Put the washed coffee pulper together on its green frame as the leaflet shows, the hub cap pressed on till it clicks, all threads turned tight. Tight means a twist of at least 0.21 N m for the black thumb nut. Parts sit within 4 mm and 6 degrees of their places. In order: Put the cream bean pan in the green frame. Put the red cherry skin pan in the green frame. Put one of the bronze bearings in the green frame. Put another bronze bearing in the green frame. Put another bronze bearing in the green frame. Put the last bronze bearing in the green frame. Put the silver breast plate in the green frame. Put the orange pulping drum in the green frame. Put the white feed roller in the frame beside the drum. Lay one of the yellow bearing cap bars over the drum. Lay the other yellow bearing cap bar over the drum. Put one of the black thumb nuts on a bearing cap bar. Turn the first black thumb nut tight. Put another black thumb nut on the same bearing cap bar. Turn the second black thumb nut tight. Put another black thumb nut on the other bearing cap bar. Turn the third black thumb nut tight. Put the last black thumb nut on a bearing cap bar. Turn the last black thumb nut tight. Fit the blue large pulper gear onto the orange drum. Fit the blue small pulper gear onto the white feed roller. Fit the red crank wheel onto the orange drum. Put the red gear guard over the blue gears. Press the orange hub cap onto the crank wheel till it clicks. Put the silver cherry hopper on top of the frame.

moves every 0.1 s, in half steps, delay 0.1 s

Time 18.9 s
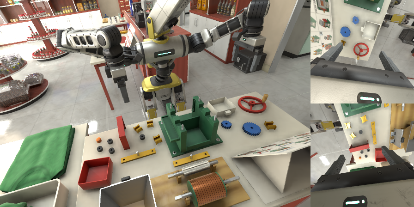C539 R460586376500600500525500403110e402541419 L591586410500600500475500597110e623549472

R509518499501500497460 L497520499500500500460
R519540500503498493460 L497544499500500500460
R528562499504496488460 L496568498501500502460
R535578499505494485479 L495586496500500500474
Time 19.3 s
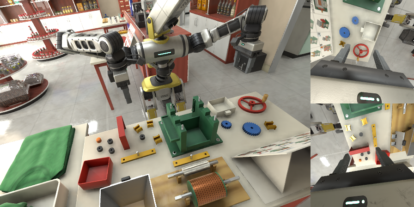C539 R464594376505600502526501404069e402544416 L590595409500600500475500597053e624553472

R538588499505494485500 L495596496500500500500
R539590498505494485500e504530476 L495598496
R539590498505494482500e506530477 L495600496
R540590500505494482500e509534473 L493600497
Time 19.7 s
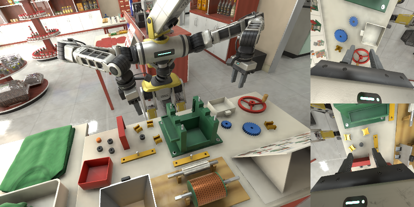C539 R471612376515599506530501405057e402550412 L589614409500600500475500597044e626558471

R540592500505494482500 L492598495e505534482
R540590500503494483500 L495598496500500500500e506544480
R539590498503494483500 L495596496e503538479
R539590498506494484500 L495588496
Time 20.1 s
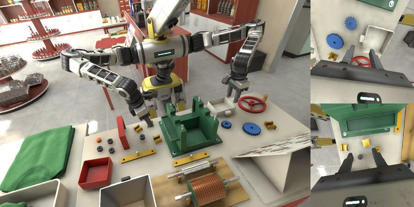C539 R481634376528595511535501407057e406560404 L588639408500600501475499597044e627568466

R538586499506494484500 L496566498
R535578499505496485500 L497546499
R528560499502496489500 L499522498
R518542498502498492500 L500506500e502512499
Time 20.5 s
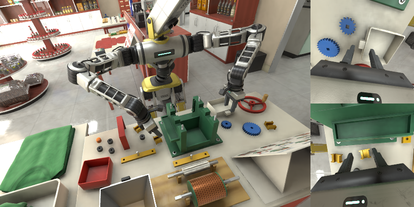C539 R488650376536592516539501408057e410569399 L587650407500600501475499597044e627571463

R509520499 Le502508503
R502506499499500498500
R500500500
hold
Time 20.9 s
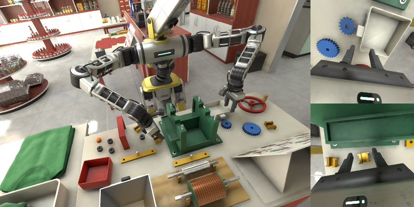C539 R490654376539591517540500408057e411573397 L587650407500600500475500597044e627572463

R500502500 L499500498
R498512501 L490500492
R498524501 L479500485
R500528500 L467498479500502500500
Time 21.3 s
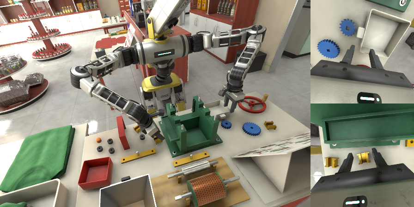C539 R490657376539591517540500408057e411575397 L585650406500600500475500597044e626572460

R500526500 L460498476
R500524500 L467500479500502500500
R500522500e505504497 L476500485
hold
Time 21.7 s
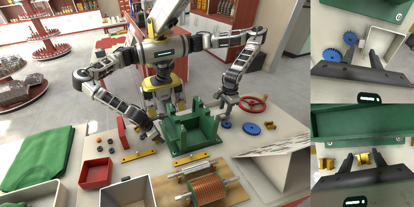C539 R490662376539591517540500408057e412577396 L578649402500600501477500597044e623571453

R500504500 L496500498
L500500500
R500500500
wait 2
R500500500500502500460
